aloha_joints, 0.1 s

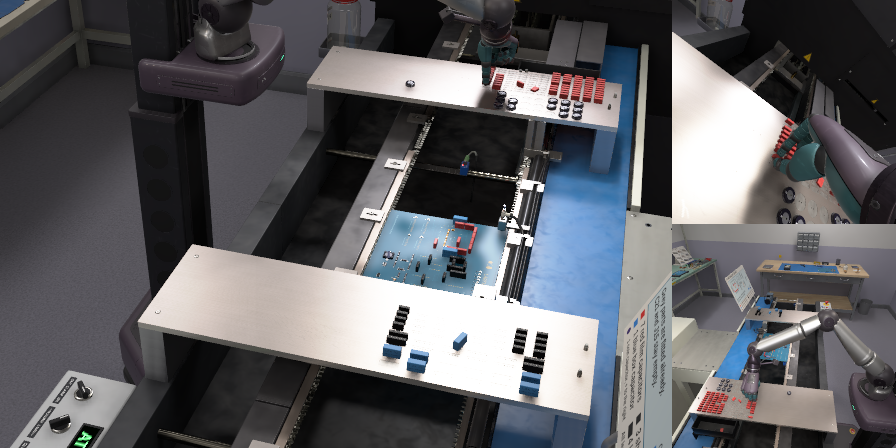R joints 17 52 29 68 18 63 -96, 625 110 267, 0 2 -100, 1 100 2, 0, tips 15 37 125, 16 54 125, 6 44 67, -10 42 59, -22 41 53. Torso joints 745. Base. Camera 823 -1840 1196, -22 79 -57, 96 27 1
[0.289, 0.913, 0.501, 1.185, 0.314, 1.099, -1.678, 0.00, 0.015, 0.037, 0.125, 0.016, 0.054, 0.125, 0.006, 0.044, 0.067, -0.010, 0.042, 0.059, -0.022, 0.041, 0.053, 0.745, 0.000, 0.000, 0.000]

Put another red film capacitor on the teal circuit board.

[0.288, 0.900, 0.503, 1.179, 0.316, 1.113, -1.668, 0.00, 0.016, 0.044, 0.123, 0.017, 0.048, 0.124, 0.006, 0.044, 0.067, -0.011, 0.042, 0.059, -0.021, 0.041, 0.053, 0.745, 0.000, 0.000, 0.000]
